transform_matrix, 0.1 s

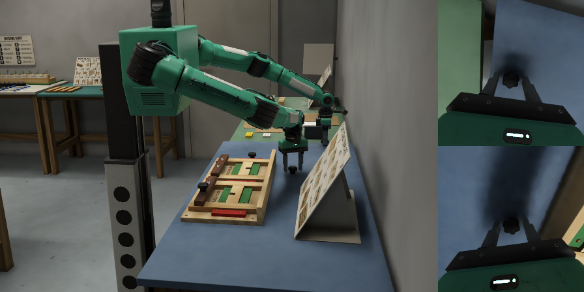R 522 188 24, 0 0 -100, -93 -37 0, 52. L 663 595 24, 0 -2 -100, 1 -100 2, 53. Base. Camera 575 -1691 681, -18 94 -29, 98 18 -3
right matrix: 0.373 -0.928 0.005 0.522 -0.928 -0.373 -0.003 0.188 0.004 -0.003 -1.000 0.024; gripper: 0.052
left matrix: 1.000 0.011 0.001 0.663 0.011 -1.000 -0.015 0.595 0.001 0.015 -1.000 0.024; gripper: 0.053
base: 0.000 0.000 0.000

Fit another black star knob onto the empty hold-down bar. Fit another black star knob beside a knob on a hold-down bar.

right matrix: 0.373 -0.928 0.012 0.521 -0.928 -0.373 -0.003 0.188 0.008 -0.010 -1.000 0.024; gripper: 0.022
left matrix: 1.000 0.011 0.008 0.662 0.011 -1.000 -0.008 0.595 0.008 0.008 -1.000 0.024; gripper: 0.022
